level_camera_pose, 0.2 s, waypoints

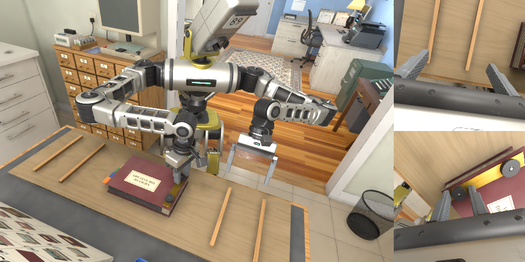R -1 558 498, 0 100 0, -61 0 -79, 35. L 202 498 468, -16 90 -41, -93 0 36, 110. Base. Camera 626, 5 59 80, 100 -9 0
R500639375500600500439500421035 L550624367484590459407500536110 B500500500

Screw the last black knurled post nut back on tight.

R500639375500600500431500428004 L551624367
